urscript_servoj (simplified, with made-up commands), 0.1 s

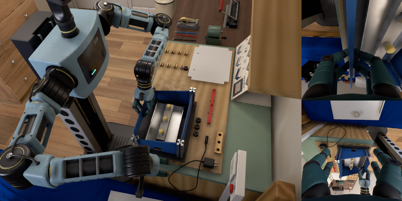R joints 124 76 -120 99 -64 87 15, 441 -348 1047, -3 32 -95, -100 -9 0, 100, tips 18 -58 131, 19 58 131, -19 58 131, -19 -58 131. L joints 67 25 -87 120 -110 74 93, 315 -55 908, -4 -35 -94, 100 0 -4, 0, tips 18 7 130, 19 -7 130, -19 -7 130, -19 7 130. Torso joints 715. Base. Camera 588 -615 1793, -23 56 -79, 96 27 -9
right: servoj([2.1611, 1.3349, -2.0860, 1.7228, -1.1174, 1.5249, 0.2646])
right: rq_move(28)
right: set_thumb([0.018, -0.058, 0.131])
right: set_index([0.019, 0.058, 0.131])
right: set_middle([-0.019, 0.058, 0.131])
right: set_ring([-0.019, -0.058, 0.131])
left: servoj([1.1740, 0.4404, -1.5202, 2.0877, -1.9266, 1.2831, 1.6250])
left: rq_move(255)
left: set_thumb([0.018, 0.007, 0.130])
left: set_index([0.019, -0.007, 0.130])
left: set_middle([-0.019, -0.007, 0.130])
left: set_ring([-0.019, 0.007, 0.130])
set_torso([0.715])
set_base([0.000, 0.000, 0.0000])

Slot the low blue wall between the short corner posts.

right: set_thumb([0.019, -0.058, 0.131])
left: servoj([1.1681, 0.4380, -1.5274, 2.0815, -1.9363, 1.2782, 1.6243])
left: set_thumb([0.018, -0.019, 0.113])
left: set_index([0.019, 0.029, 0.102])
left: set_middle([-0.019, 0.031, 0.100])
left: set_ring([-0.019, -0.030, 0.100])
set_base([0.000, 0.000, 0.0001])
